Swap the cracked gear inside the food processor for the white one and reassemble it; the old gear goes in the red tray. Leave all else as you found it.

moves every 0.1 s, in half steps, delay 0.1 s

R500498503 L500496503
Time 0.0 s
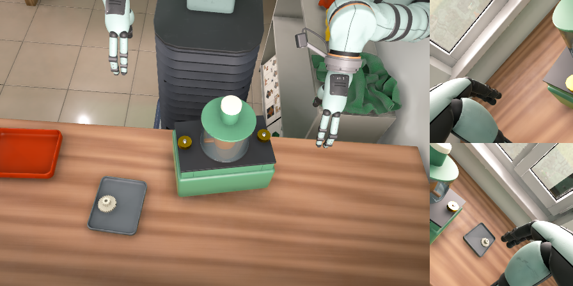C557 R465633387500600500495500400081t513490603i518589604m503590605e394586433 L563649361500600500504500600081t513510603i518411604m503411605e626626421

Le489522494
Le481554491
Le469572490
Le459576488
L499498501e454576488
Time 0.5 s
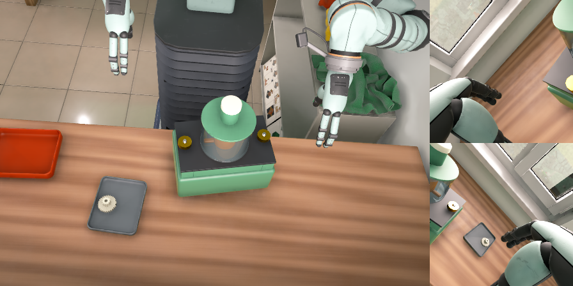C557 R465633387500600500495500400081t513490603i518589604m503590605e394586433 L563649361499600500505500600081t513510603i518411604m503411605e621640419

Le462556491
hold
hold
hold
B500497502
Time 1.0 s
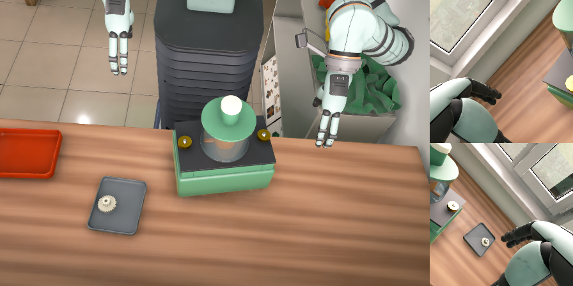C557 R465633387500600500495500400081t513490603i518589604m503590605e394586433 L563649361500600500504500600081t513510603i518411604m503411605e616647418

B501485511
B502470522
B503457532
B503450537
B503450537
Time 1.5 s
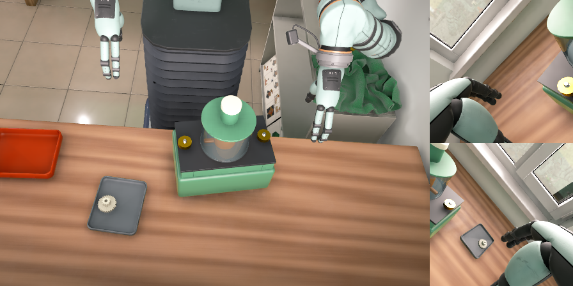C557 R457633383500600500504500400081t513490603i518589604m503590605e382587423 L557649365500600500495500600081t513510603i518411604m503411605e605646426

R501496501 B503457531
B502470522
B501486510
L515500505
hold
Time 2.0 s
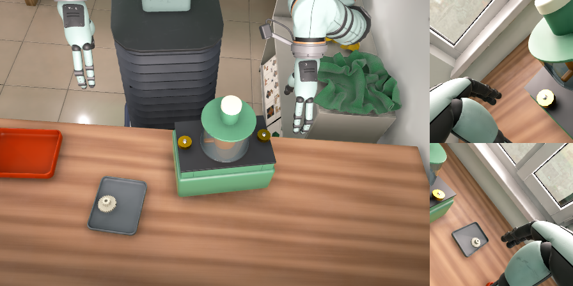C557 R451633379500600500511500401081t513490603i518589604m503590605e375586412 L552649368500600500489500599081t513510603i518411604m503411605e596647434

hold
hold
hold
hold
hold
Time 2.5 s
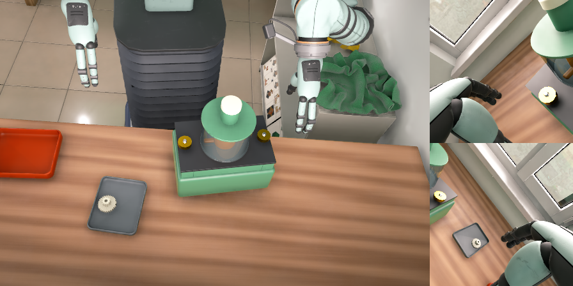C557 R451633379500600500511500401081t513490603i518589604m503590605e374586413 L552649368500600500489500599081t513510603i518411604m503411605e596646433

hold
hold
R519502491500500494500t500502501i500498501m500498500 L492494500498498507500t500498501i500502501m500502500
R541508479501500486500t500507501i500493501m500492500 L480490496496494517500t500493501i500507501m500508500
R560512467502498479500t500511501i500489501m500488500 L475488493495492527500t500489501i500511501m500512500
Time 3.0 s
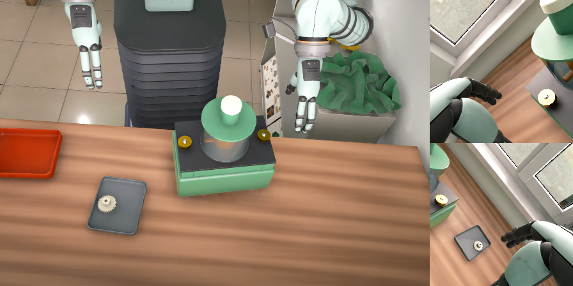C557 R456634377505600501511500401081t513492604i518586605m503587605e377588410 L550649368494600499486500599081t513508604i518414605m503413605e595647433

R573514461504498475500t500512500i500488500m500488500 L471486492494490532500t500488500i500512500m500512500
R578516458503498473500t500506501i500497500m500499500 L468486491494490532500t500494501i500503500m500501500e479528495
R580518457501498472500t501528498i500483500m500491499 L466486493493490534500t501473498i500517500m500509499
R580518457503498470500t500503500i500497500m500496500 L466484493493490534500t500497500i500503500m500504500
R578516458503498470500t501519497i500487499m500492499 L469486493493490531500t501478497i500514499m500509499
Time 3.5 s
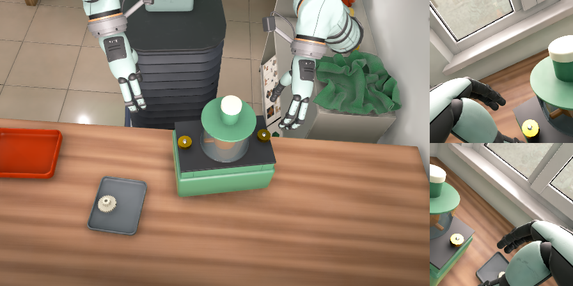C557 R478639365529596505514501401043t513515605i518568606m503573605e388598398 L540645364464593491477500597043t513485605i518432606m503427605e590653432

R578516458501500472500t500490499i500505499m500500501 L476488495493492525500t499510499i500495499m500500501
R575518461501500472500t500491500 L482492498495496518500t499509500
R559514470501500477500i500507500m500502500 L490494501
R539506478499500484500 Lt500506500i500497500m500499500
R520502490 L498496504500500500500
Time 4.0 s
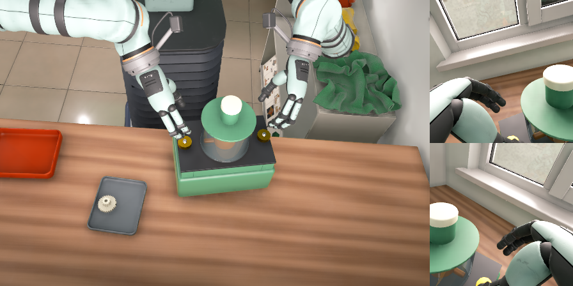C557 R496643355548587508514501401054t513506605i518573605m503573605e399609392 L536644363452587487473500596054t512494605i518427605m503427606e588657432

R504498499499500496500
L499496501
hold
hold
hold
L498496504
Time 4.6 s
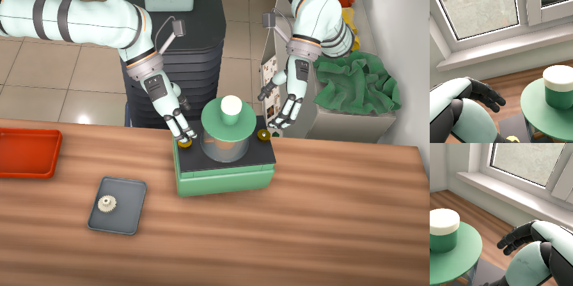C557 R497644355550587507514500401055t513506605i518573605m503573605e399610391 L536644363452587487473500596055t512494604i518427605m503427606e588657432

R498494504
hold
hold
hold
R508516503 L489512499e482518498
R521534505 L478530496
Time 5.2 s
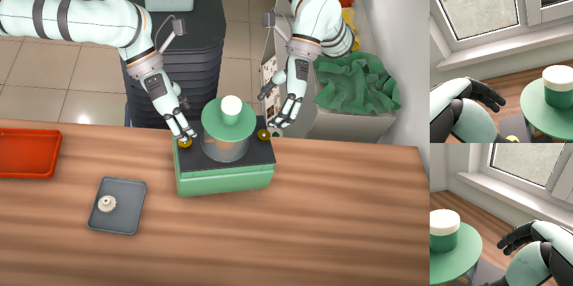C557 R497644355550587507514500401055t513506605i518573605m503573605e399611391 L536644363452587486473500596055t512494604i518427605m503427606e586658432

R525542504 L475538493500498500500
R524538503 L475536493
R518522505 L479520498
R515504508 L483504499
R512496508 L484496501
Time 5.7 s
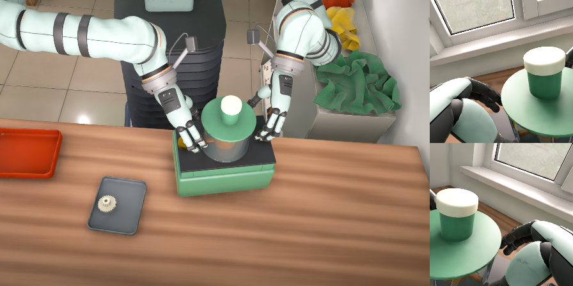C557 R504653356550587507514500401055t513506605i518573605m503573605e405616389 L530652361452587486472500596055t512494604i518427605m503427606e581663432

R511496506 L487496501
R508498503
Lt502499500
Rt502502500i501498500 L496498501
Rt503502500i501497500
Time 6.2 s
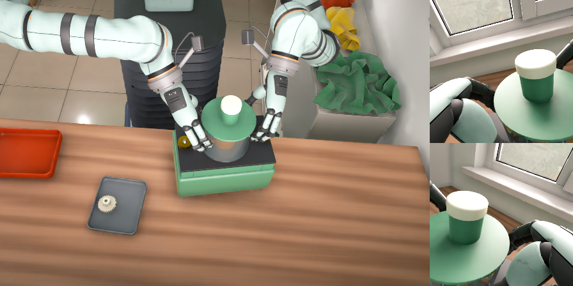C557 R505653356549587507514500401058t511504604i517575605m503573605e406615389 L528652361452587486472500596056t511495604i517426605m503427606e581663432

R501496504 L496494501t504498501i502502501
R501482504t504503500 L496480501
R503462503i502496500 L496464501
R503442503i502496501 L496444504t504497500m500501499
R501430504t505503501 L496430504t503486499i500509500m500505499e502456466
R501428504t505504501i502495501 L496428504t504471495i500519498m500510498
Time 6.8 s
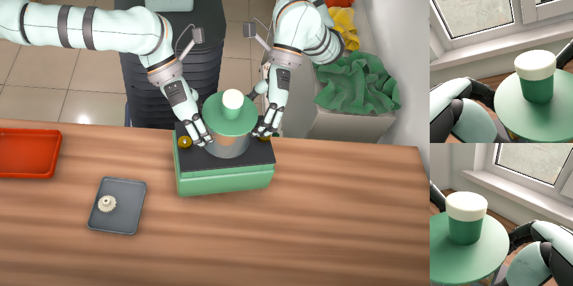C557 R505644356549587507514500401057t511504604i517575605m503573605e406609389 L528644361452587486472500596055t511495605i517426606m503428605e582656426

R501434499 L496436498t505464492i500525496m500512498
R505456473t503505500i502497500m500499500 L497456470t505474496i501519498m500506499
R511480444500500500500t504515500i500491500m500496500 L499478439499502501500t506483497i501517498m500507500
R514508423t506526497i500483499m500492499 L500508419499504501500t507495500i501511499m500504501e452510471
R514532417500502500500t506532495i500479499m500490499 L500532414499504501500t507499500i501508499m500502501e447520478
